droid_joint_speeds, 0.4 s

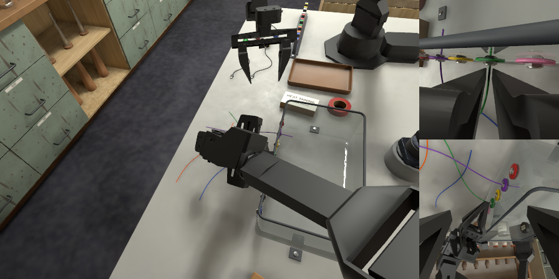R joints 36 14 95 44 62 -84, 363 -97 155, -16 64 -75, -98 -21 4, 66. L joints 40 34 83 45 72 8, 342 61 56, -45 -49 -74, 8 81 -59, 5. Camera 360 410 561, 19 -58 -79, -98 -21 -8

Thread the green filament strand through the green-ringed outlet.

[0.00, 0.00, 0.00, 0.00, 0.00, 0.00, 0.00, 0.01, 0.00, 0.01, 0.00, -0.01, 0.00, 0.68]
